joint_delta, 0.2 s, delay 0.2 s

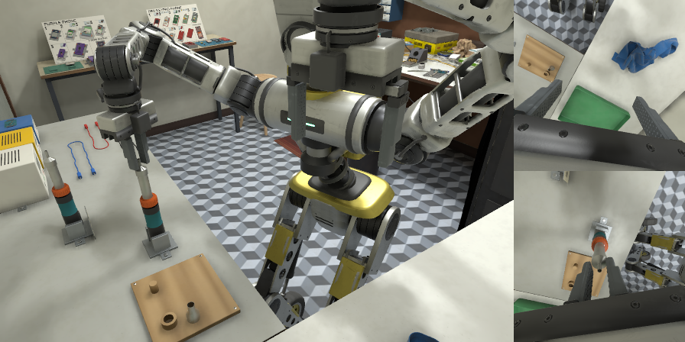R joints 137 47 -117 104 -59 92 129, 402 -218 241, 0 0 -100, -98 -19 0, 22. L joints -24 143 56 80 -43 111 -144, 380 244 409, 0 0 -100, 0 100 0, 110. Torso joints 326. Base. Camera 745 444 614, -63 -59 -51, -66 75 -5

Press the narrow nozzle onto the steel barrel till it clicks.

R520494515477521534494540 L500499500501500500500500
